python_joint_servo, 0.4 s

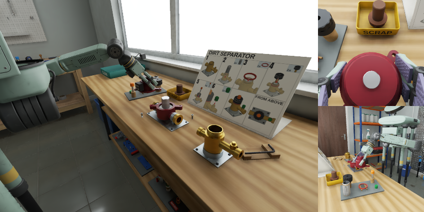R joints -80 91 76 123 99 68 -30, 745 82 124, 59 -18 -79, -28 -96 1, 74. Torso joints 613. Base. Camera 178 -501 390, 65 61 -45, 65 -75 -7
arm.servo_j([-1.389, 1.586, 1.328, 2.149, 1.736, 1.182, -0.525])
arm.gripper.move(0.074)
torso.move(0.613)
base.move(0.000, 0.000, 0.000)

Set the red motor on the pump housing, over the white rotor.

arm.servo_j([-1.328, 1.695, 1.203, 2.180, 1.634, 1.256, -0.646])
arm.gripper.move(0.065)
